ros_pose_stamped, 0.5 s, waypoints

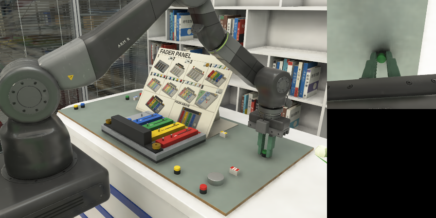R 653 -247 26, 0 0 -100, 0 -100 0, 18. Base. Camera -123 -640 465, 63 70 -34, 74 -67 -1
pose: {position: {x: 0.6526, y: -0.2468, z: 0.0262}, orientation: {x: 1.000, y: 0.000, z: 0.000, w: 0.001}}
gripper: {position: 0.0175}
base: {forward: 0.0000, left: 0.0000, turn_left: 0.000}

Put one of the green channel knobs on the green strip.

pose: {position: {x: 0.6242, y: -0.2342, z: 0.0760}, orientation: {x: 1.000, y: 0.000, z: 0.000, w: 0.001}}
gripper: {position: 0.0000}
